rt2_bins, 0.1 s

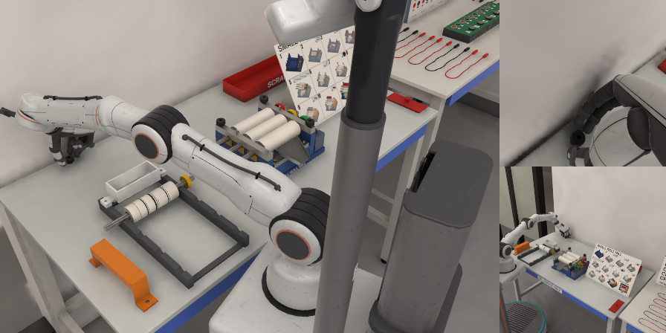R 900 -114 828, 17 4 -98, 19 -98 -1, 32, tips 21 40 176, 34 94 178, 9 93 178, -14 57 94, -30 55 84. Base. Camera -194 654 1762, 40 -67 -63, -86 -51 0

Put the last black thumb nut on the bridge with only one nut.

0 128 128 127 128 128 128 203 128 128 128 128 127 128 128 128 128 128 128 128 128 128 128 128 128 128
